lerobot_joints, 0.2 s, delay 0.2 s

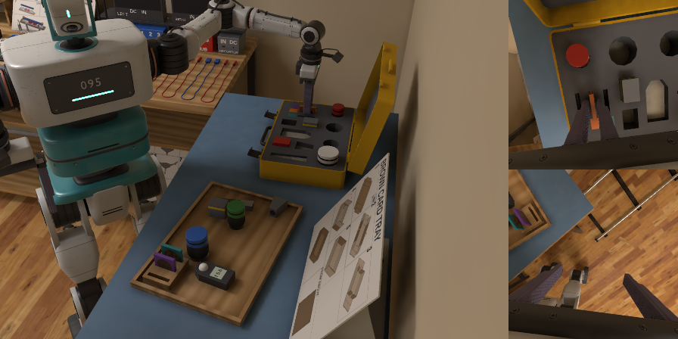R joints 118 57 -97 118 -69 97 -118, 372 -236 219, 0 0 -100, 0 -100 0, 128. L joints 88 132 -91 96 91 -87 12, 91 676 79, 0 0 -100, 74 -67 0, 17. Torso joints 372. Base. Camera 1299 -187 934, -70 38 -60, 48 88 0
{"right_j1.pos": 117.8, "right_j2.pos": 56.8, "right_j3.pos": -96.9, "right_j4.pos": 118.3, "right_j5.pos": -68.7, "right_j6.pos": 97.3, "right_j7.pos": -117.9, "right_grip.pos": 100, "left_j1.pos": 88.0, "left_j2.pos": 131.7, "left_j3.pos": -91.4, "left_j4.pos": 96.2, "left_j5.pos": 91.0, "left_j6.pos": -86.9, "left_j7.pos": 12.2, "left_grip.pos": 13, "t1.pos": 372.5, "forward.pos": 0.0, "left.pos": 0.0, "turn_left.pos": 0.0}

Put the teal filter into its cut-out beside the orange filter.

{"right_j1.pos": 117.8, "right_j2.pos": 56.8, "right_j3.pos": -96.9, "right_j4.pos": 118.3, "right_j5.pos": -68.8, "right_j6.pos": 97.2, "right_j7.pos": -118.0, "right_grip.pos": 100, "left_j1.pos": 87.4, "left_j2.pos": 131.8, "left_j3.pos": -89.6, "left_j4.pos": 96.3, "left_j5.pos": 91.6, "left_j6.pos": -88.2, "left_j7.pos": 12.2, "left_grip.pos": 17, "t1.pos": 372.6, "forward.pos": 0.0, "left.pos": 0.1, "turn_left.pos": 0.0}
